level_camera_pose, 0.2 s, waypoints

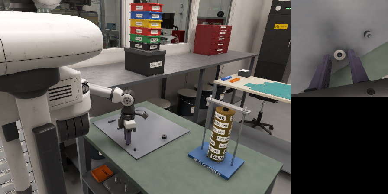R -68 561 831, -1 100 -1, 33 -1 -94, 30. Base. Camera 1440, 1 37 93, 100 -4 0
R483640458499600499533499406030 B500500500

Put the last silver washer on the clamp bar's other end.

R483643458499600499533499406030
